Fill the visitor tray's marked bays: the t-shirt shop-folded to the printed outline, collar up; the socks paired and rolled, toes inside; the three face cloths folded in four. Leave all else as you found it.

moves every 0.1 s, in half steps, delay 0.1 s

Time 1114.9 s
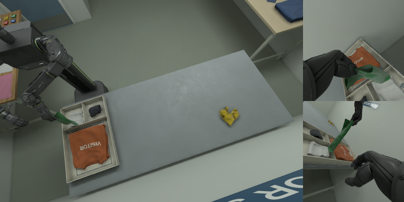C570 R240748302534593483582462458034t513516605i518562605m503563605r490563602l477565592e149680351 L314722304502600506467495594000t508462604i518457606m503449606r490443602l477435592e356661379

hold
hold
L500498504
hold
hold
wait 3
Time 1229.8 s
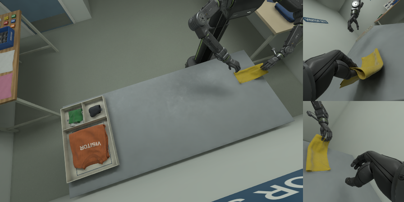C570 R654750406533593482581462455034t512516605i518563605m503563605r489563602l477565592e568675455 L731776425463589474573545551000t510464604i519457606m503449606r490443602l477436592e787708505

L458426486518478478500
L460424484518476480500
L466426483518476478500
L472428485518476480500
L483434486515474485500e431376453
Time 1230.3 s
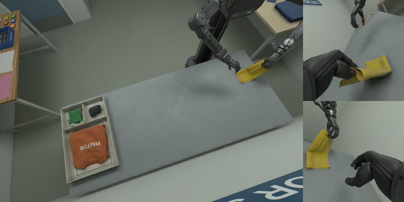C570 R654750406533593482581462455034t512516605i518563605m503563605r489563602l477565592e568675455 L722761422482597483569525568000t509464604i519457606m503449606r490443602l477436592e783679491

L486440485511472487500e447410475
R502498504 L489444487511470489500e454430484
L489444487511468489500e454436486
L489444487511466491500e451436489
L488442485511466491500e449438491
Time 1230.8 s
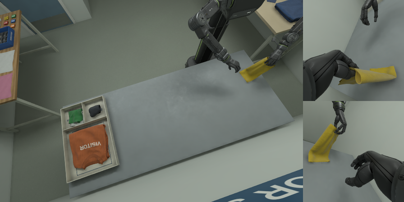C570 R654750406533593482581462455034t512516605i518563605m503563605r489563602l477565592e568675455 L719747418495599490554511583000t509464604i519457606m503449606r490443602l477436592e771657484

L492442485511466491500e447440493
L494442484511466491500e449446497
L499442486509464493500e462458502
L503444486508464495500e480474504
L509444487506464497500e495486507
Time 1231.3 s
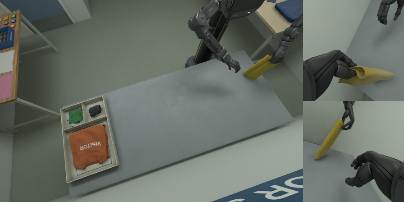C570 R653750406533593482581462455034t512516605i518563605m503563605r489563602l477565592e568675455 L718735414503600498531501595000t509464604i519457606m503449606r490443602l477436592e761645484

L513446489504464498500e505494506
L517446488502462498500e507498505
L519446488504462498500e506502503
L521450488504464498500e508508501
L521452488504468498500e508510499
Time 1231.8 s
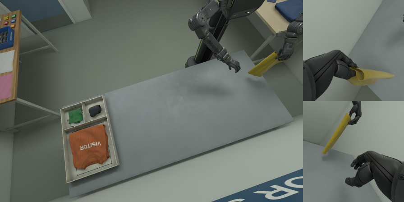C570 R654750406533593482581462455034t512516605i518563605m503563605r489563602l477565592e568675455 L720724411505600502506497600000t509464604i519457606m503449606r490443602l477436592e761642486

L519462492502474498500e508510497
L518470494502480498500e506508497
L512482497500486498500e502508496
L506490499
L502496502
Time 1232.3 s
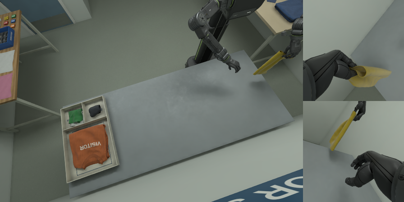C570 R654750406533593482581462455034t512516605i518563605m503563605r489563602l477565592e568675455 L725715409506600506484495599000t509464604i519457606m503449606r490443602l477436592e763644486

hold
hold
hold
hold
L502500504
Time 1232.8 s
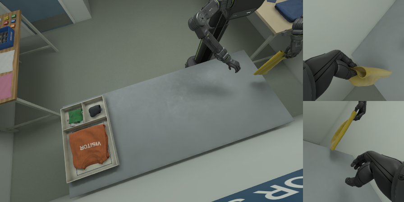C570 R654750406533593482581462455034t512516605i518563605m503563605r489563602l477565592e568675455 L725715409506600506483495598000t509464604i519457606m503449606r490443602l477436592e763644486

L504500504
hold
hold
hold
hold
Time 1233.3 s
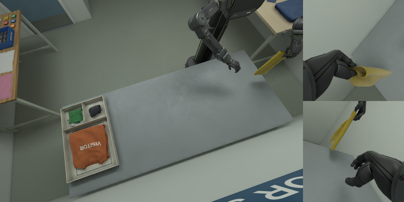C570 R654750406533593482581462455034t512516605i518563605m503563605r489563602l477565592e568675455 L725715409506600506483495598000t509464604i519457606m503449606r490443602l477436592e763644486

hold
hold
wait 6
B500499500
B500496500
B500491500
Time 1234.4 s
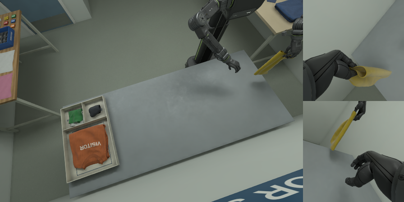C570 R654750406533593482581462455034t512516605i518563605m503563605r489563602l477565592e568675455 L725715409506600506483495598000t509464604i519457606m503449606r490443602l477436592e763644486

B500486500
B500481500
B501476500
B501471500
B500467501
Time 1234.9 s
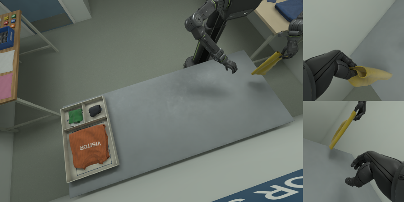C570 R646750404533593482581462455034t512516605i518563605m503563605r489563602l477565592e560675453 L718715407506600506483495598000t509464604i519457606m503449606r490443602l477436592e755644484

B500464501
B501460500
B501455500
B500451501
B500448501
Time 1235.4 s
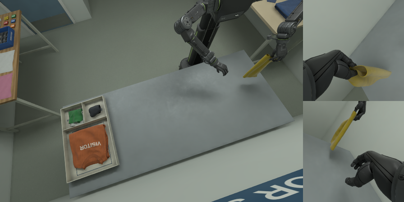C570 R629749400533593482581462455034t512516605i518563605m503563605r489563602l477565592e541675448 L701715403506600506483495598000t509464604i519457606m503449606r490443602l477436592e736644479

L496498502 B501446500
B501443500
B501440501
B501437501
B501435501
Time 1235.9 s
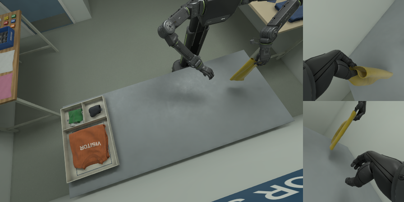C570 R598750392533593482581462455034t512516605i518563605m503563605r489563602l477565592e512675440 L670715395506600506482495598000t509464604i519457606m503449606r490443602l477436592e707644472

B500434500
B500432500
B501431501
B501431501
B501431501
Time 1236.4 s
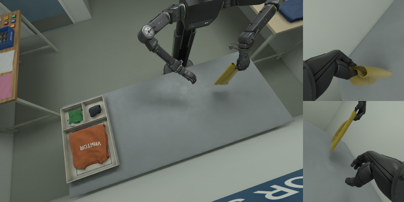C570 R563750383533593482581462456034t512516605i518563605m503563605r489563602l477565592e477675431 L635715386506600506482495598000t509464604i519457606m503449606r490443602l477436592e673644464

B501430501
B501430501
B501431500
B501433500
B501434501
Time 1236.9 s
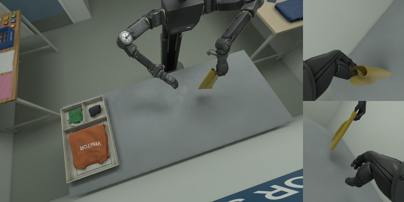C570 R528750373533593482581462456034t512516605i518563605m503563605r489563602l477565592e442675422 L599715377506600506482495598000t509464604i519457606m503449606r490443602l477436592e637644454

B500436501
B500438501
B501440500
B501442500
B501445501
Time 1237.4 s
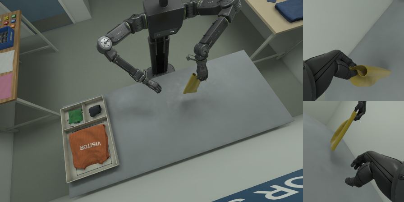C570 R495750365533593482582462456034t512516605i518563605m503563605r489563602l477565592e409675413 L567715369506600506482495598000t509464604i519457606m503449606r490443602l477436592e604644446

B501448501
B501452500
B500456500
B500460501
B500464501
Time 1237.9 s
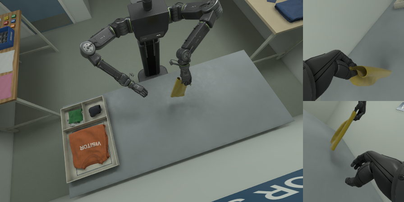C570 R469750358533593482582462456034t512516605i518563605m503563605r489563602l477565592e383675406 L541715361506600506481495598000t509464604i519457606m503449606r490443602l477436592e578644439

B500468500
B500472500
B501476500
B501481500
B500486500
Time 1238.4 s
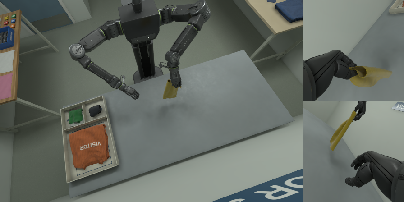C570 R453750354533593482582462456034t512516605i518563605m503563605r489563602l477565592e367675401 L525715357506600506481495598000t509464604i519457606m503449606r490443602l477436592e562644435

B500492500
B500496500
B500497500
B500495501
B500490500
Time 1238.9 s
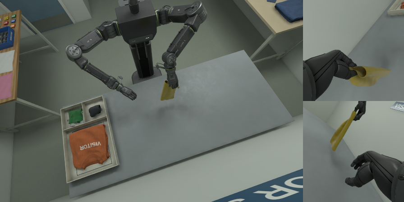C570 R449750353533593482582462456034t512516605i518563605m503563605r489563602l477565592e363675400 L521715356506600506481495598000t509464604i519457606m503449606r490443602l477436592e558644434

B500485500
B500480500
B501475500
B501470500
B500466500
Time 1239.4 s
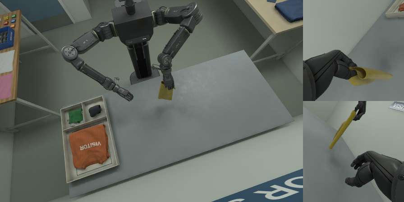C570 R441750350533593482582462456034t512516605i518563605m503563605r489563602l477565592e354675398 L513715354506600506481495598000t509464604i519457606m503449606r490443602l477436592e549644432

B500463500
B500459500
B501455500
B501451500
B501448500
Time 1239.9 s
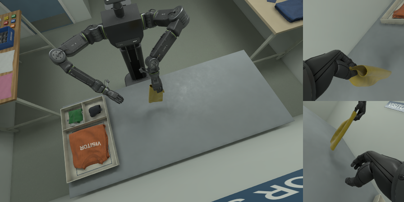C570 R421750345533593482582462456034t512516605i518563605m503563605r489563602l477565592e334675393 L493715349506600506481495598000t509464604i519457606m503449606r490443602l477436592e529644427

B500445500
B500442500
B501439500
B501437500
B501435500
